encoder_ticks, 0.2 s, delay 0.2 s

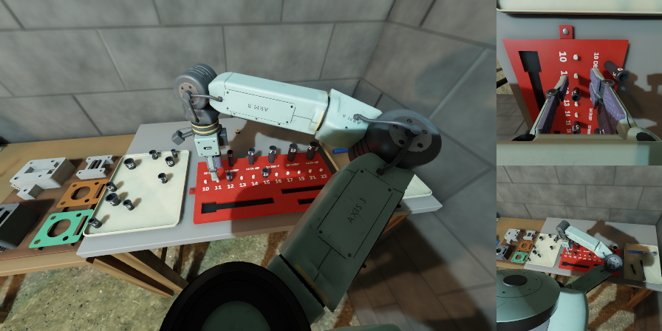R joints 60 107 -72 122 -66 95 -24, 603 31 65, 0 0 -100, 100 -2 0, 37. Torso joints 580. Base. Camera 235 -13 459, 68 -11 -73, -16 -99 0
2736,3268,1224,3435,1296,3130,1780,37,580,0,0,2048

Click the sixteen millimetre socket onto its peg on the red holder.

2516,3313,1176,3334,1304,3109,1893,37,579,0,0,2048
